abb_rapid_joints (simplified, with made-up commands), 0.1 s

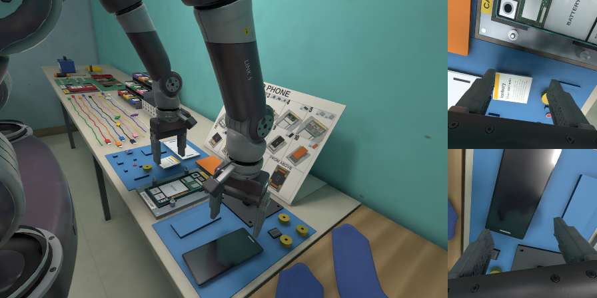R joints -2 23 27 104 1 26 -23, 415 -175 63, 0 0 -100, -41 91 0, 86. L joints -5 27 25 100 1 27 98, 433 155 54, 0 -1 -100, -100 -7 0, 74. Torso joints 674. Base. Camera 137 -439 421, 58 67 -46, 78 -62 8
T_ROB_R: MoveAbsJ [-2.0,22.6,27.4,104.4,0.6,25.6,-23.0], v10, fine, tool0;
T_ROB_R: g_MoveTo 86.1;
T_ROB_L: MoveAbsJ [-4.9,27.2,25.5,100.3,1.2,27.0,97.9], v10, fine, tool0;
T_ROB_L: g_MoveTo 74.3;
Set_torso [674.0];
Set_base [0.0,0.0,0.0];

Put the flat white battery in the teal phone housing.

T_ROB_R: MoveAbsJ [-2.0,22.5,27.4,104.4,0.5,25.6,-22.9], v10, fine, tool0;
T_ROB_L: MoveAbsJ [-1.2,29.5,25.7,98.3,0.0,26.3,96.2], v200, fine, tool0;
Set_base [-0.1,0.2,0.0];
